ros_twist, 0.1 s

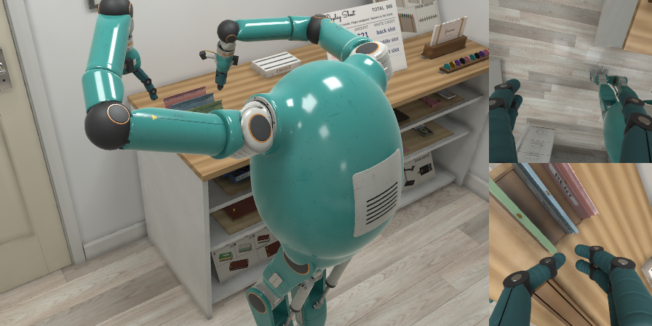R 555 -107 168, 32 -10 -94, 70 -65 30, 12, tips 0 -15 146, 12 14 147, -12 14 146. L 283 388 393, 0 1 -100, 1 -100 -1, 126, tips 0 75 145, 12 -74 147, -12 -74 147. Base. Camera -748 892 1059, 61 -52 -60, -64 -77 2

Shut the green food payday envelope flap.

right_twist: {linear: {x: 0.000, y: 0.000, z: 0.000}, angular: {x: 0.00, y: 0.00, z: 0.00}}
right_gripper: {position: 0.012}
right_thumb: {thumb_x: 0.000, thumb_y: 0.000, thumb_z: 0.000}
right_index: {index_x: 0.000, index_y: 0.000, index_z: 0.000}
right_middle: {middle_x: 0.000, middle_y: 0.000, middle_z: 0.000}
left_twist: {linear: {x: 0.000, y: 0.000, z: 0.000}, angular: {x: 0.00, y: 0.00, z: 0.00}}
left_gripper: {position: 0.126}
left_thumb: {thumb_x: 0.000, thumb_y: 0.000, thumb_z: 0.000}
left_index: {index_x: 0.000, index_y: 0.000, index_z: 0.000}
left_middle: {middle_x: 0.000, middle_y: 0.000, middle_z: 0.000}
cmd_vel: {linear: {x: -0.008, y: -0.158}, angular: {z: 0.38}}
